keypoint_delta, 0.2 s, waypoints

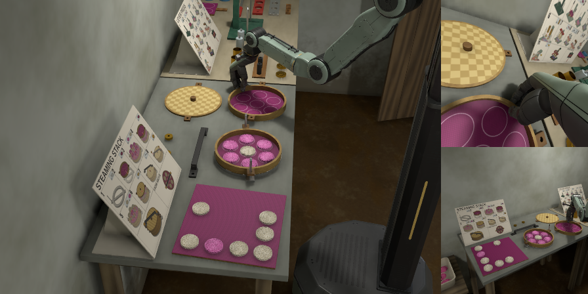R 89 1186 2013, 16 96 -22, -58 27 77, 2, tips 21 54 146, 27 75 149, 5 74 149, -15 68 143. Base. Camera 1214, 0 60 80, 100 0 0

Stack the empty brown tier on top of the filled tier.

R497484503504498497510497489t502528486i499484495m500489495r500500500 B500500500
